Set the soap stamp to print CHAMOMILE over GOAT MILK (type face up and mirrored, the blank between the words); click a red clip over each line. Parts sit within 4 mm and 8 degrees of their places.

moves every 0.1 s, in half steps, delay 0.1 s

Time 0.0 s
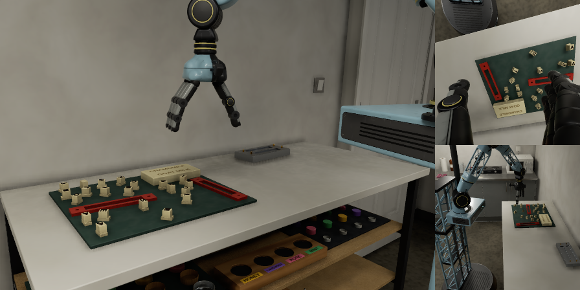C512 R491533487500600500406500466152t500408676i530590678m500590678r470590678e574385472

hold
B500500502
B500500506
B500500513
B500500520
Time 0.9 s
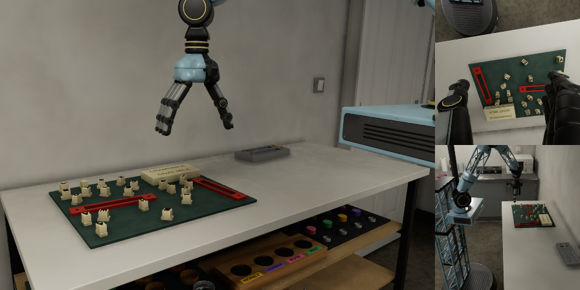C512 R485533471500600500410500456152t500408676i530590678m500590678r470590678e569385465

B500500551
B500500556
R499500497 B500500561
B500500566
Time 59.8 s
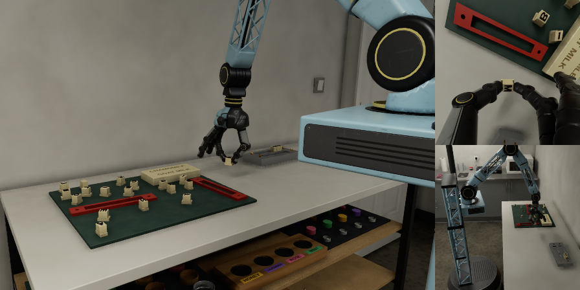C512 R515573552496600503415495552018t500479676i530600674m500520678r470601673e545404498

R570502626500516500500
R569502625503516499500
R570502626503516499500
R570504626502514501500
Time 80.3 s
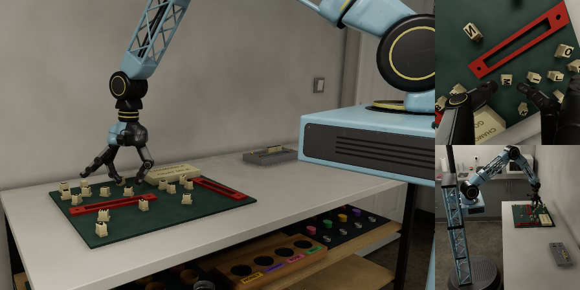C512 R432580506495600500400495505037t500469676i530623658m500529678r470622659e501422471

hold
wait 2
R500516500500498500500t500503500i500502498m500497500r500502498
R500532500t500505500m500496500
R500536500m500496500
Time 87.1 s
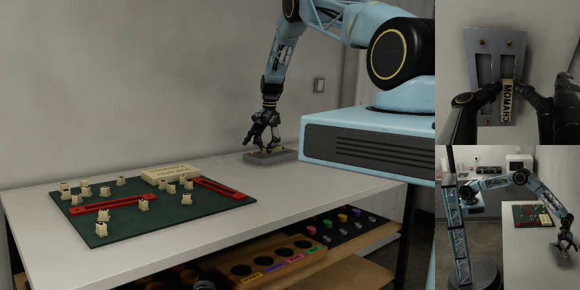C512 R555583633497600504439495579018t500479675i530606672m500520678r470600674e566447536

Rt500503499i500504498m500495498
Rt500501500i500501499m500498500
Rt500499500i500499500m500501500
Ri500497502
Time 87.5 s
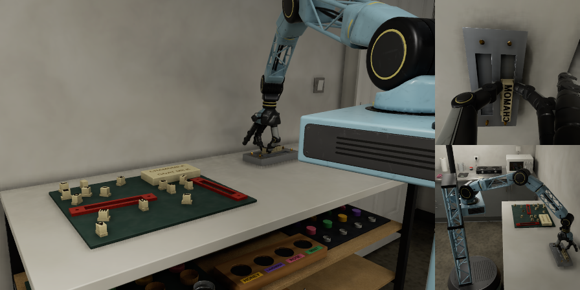C512 R555583633497600504439495579019t500479675i530607671m500521678r470600674e566448536

Rt500498500i500500501
Rm500500499
Rt500495501i500501499m500503500r500502499
R500502500t500490501i500506496m500507500r500509495
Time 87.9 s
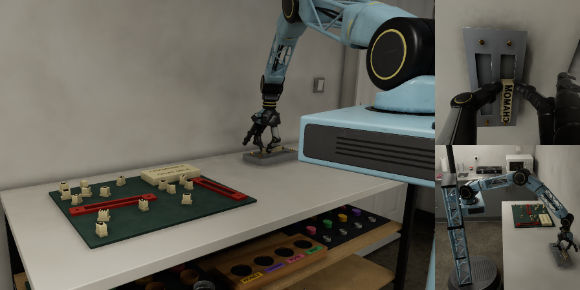C512 R555583633497600504439495579021t500479675i530606672m500523678r470600674e566448536

Rt500487501m500507500r500516490
Rt500487501i500514490m500504500r500516489
Rt500489501i500509493r500514490
Rt500491501r500509493
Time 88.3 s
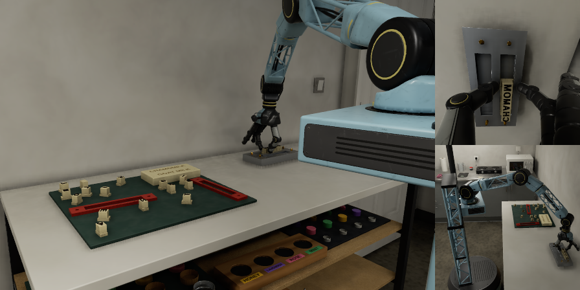C512 R555583633497600504439495579037t500469675i530615665m500529678r470616664e566448536

R500502500i500505496r500506495
R500492500t500502500i500506495
R500480500i500505496r500504497
R500468500t500505500i500505496
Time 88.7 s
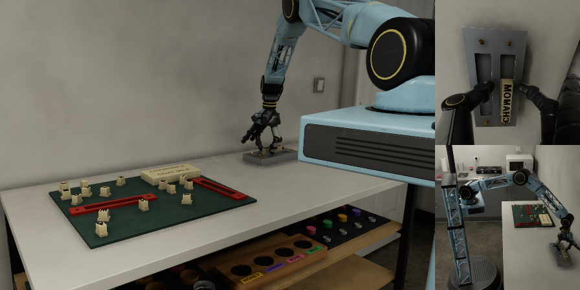C512 R555582633497600504439495579042t500464676i530619662m500529678r470622659e566446536

R498462499t500504500i500505496r500502498
R489470491i500504496
R478480478500498500500
R458488462500494500500
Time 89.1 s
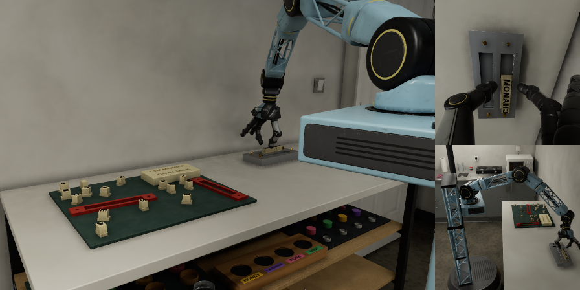C512 R554576632496600504439494579038t500468676i530623658m500529678r470625657e565441533

R438492445500492500500
R414494427500490500500
R402498413498488499500
R395498409498486499500
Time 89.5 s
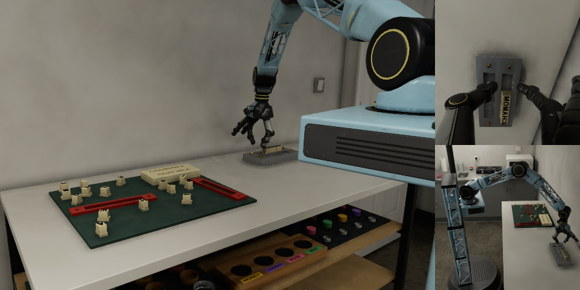C512 R540574619496600504434494575037t500469676i530624657m500529678r470625657e557432526

R398500408498486499500
R398500408500488500500
R398500408500488500500
R396500407497488501500e440476453
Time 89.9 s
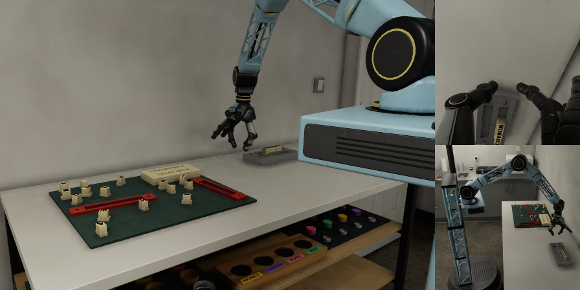C512 R519574600496600504428494569037t500469676i530624657m500529678r470625657e546424517

R396500407497486501500
R396500410500488500500
R396498410500488500500
R396502407500486500500
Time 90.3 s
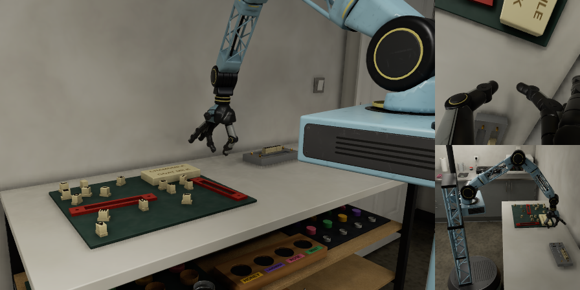C512 R498574580495600504422494562037t500469676i530624657m500529678r470625657e533420506

R396504407498486499500
R398504408498488499500
R396506410500488500500
R398508408500488500500
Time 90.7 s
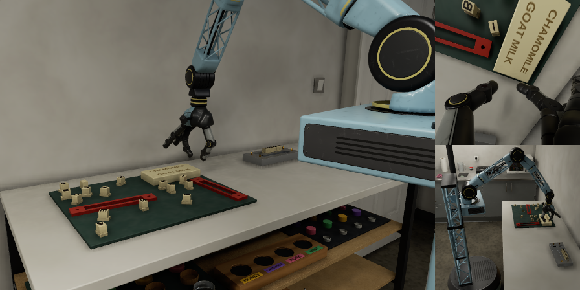C512 R476575561496600503416495554037t500469676i530624657m500529678r470625657e522419496

R398508408500486500500
R398508408499486502500
R398508408499488502500
R398510408500488500500
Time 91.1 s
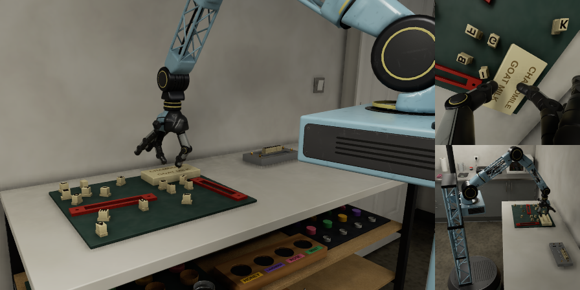C512 R455577541495600502411495546037t500469676i530624657m500529678r470625657e511421485

R395510409500488500500e442522440
R398508408500488500500
R399506409500486500500
R405506415500488500500
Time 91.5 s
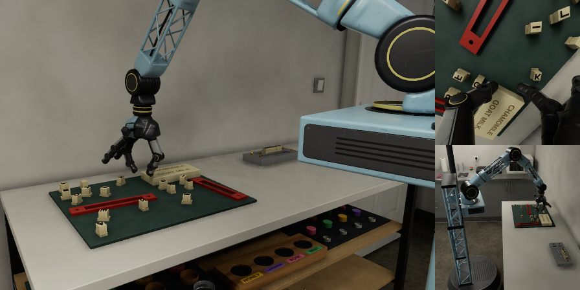C512 R434579522496600502408495538037t500469676i530624657m500529678r470625657e499426473

R414506424499490502500
R432506440501492503500
R452504456502494501500
R472500474500496500500
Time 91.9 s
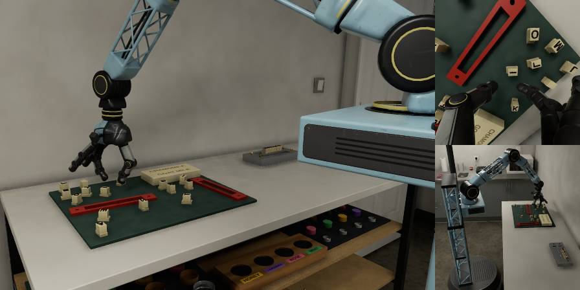C512 R417580507495600502405495531037t500469676i530624657m500529678r470625657e492431465

R489500488
R498500499
hold
hold
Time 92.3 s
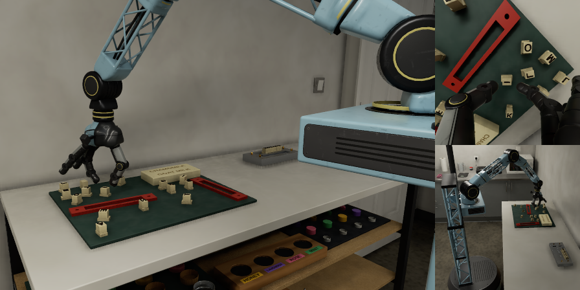C512 R415580505496600501405495530037t500469676i530624657m500529678r470625657e492432464

hold
hold
R498516499499494502500t500503500m500497500
R497532501499490502500t500505500m500496500
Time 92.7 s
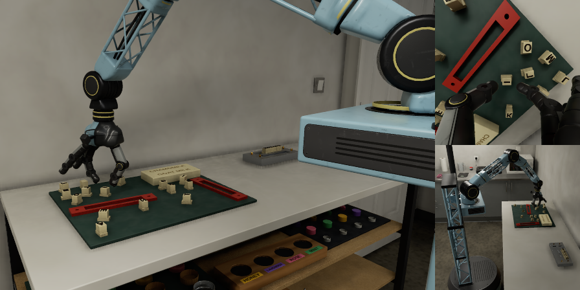C512 R415581505495600501404495529036t500469676i530624657m500529678r470625657e492432465

R499536502500492500500m500496500
R501524503t500505500m500496500
R502512501t500504500m500496500
Rt500504500m500496500
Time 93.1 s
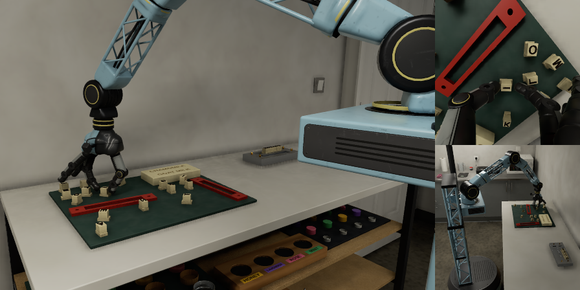C512 R414587505495600501403495525025t500475676i530624657m500523678r470625657e490436466

Rt500504500m500496500
Rt500504500m500496500
R501500498t500504500m500496500
R500498500t500501500i500499501m500497499r500499501
R500488500t500504498i500494505m500493497r500494505
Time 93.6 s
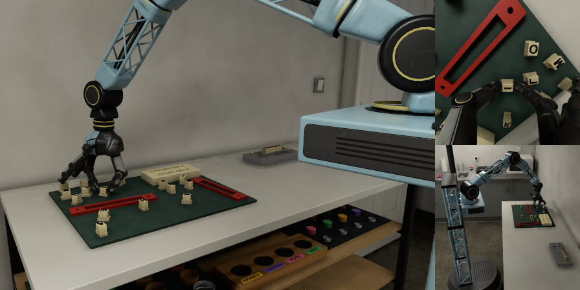C512 R414587505495600501403495525019t500478676i530624657m500520678r470625657e490436466

R500474500i500493506r500493506
R500458500t500505498i500492506m500492498r500493506
R502448501i500492506r500492506
R509452508500502500500i500492506r500492506
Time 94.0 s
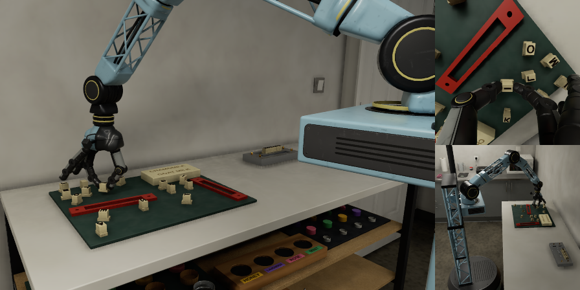C512 R414581505495600501403495525018t500478675i530616664m500519678r470618663e493431465

R521464519500504500500i500492505r500492506
R542476538500506500500i500492505r500492505
R562482555500508500500i500492505r500495503
R581488573500510500500i500493504
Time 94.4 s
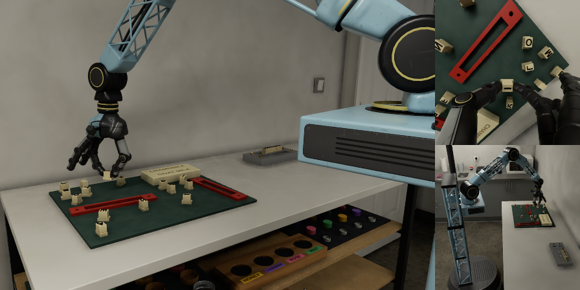C512 R420574510495600502404494529018t500478675i530607670m500519678r470607670e498424468

R593494583498512499500i500495503r500496502
R599498590498514499500e541480546
R601500591500514500500
R600500588501514498500r500496502
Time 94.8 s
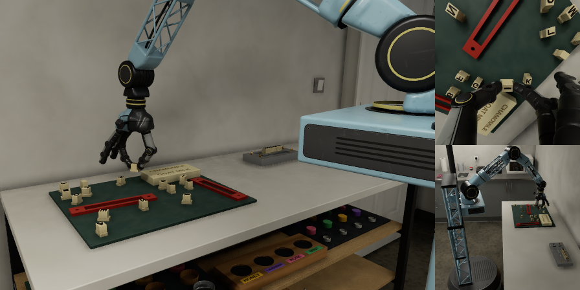C512 R439572528495600502407494537018t500478675i530601674m500519678r470603672e507420478

R601500591501514498500
R601498591500514500500
R601500591498514499500
R602500589498514499500
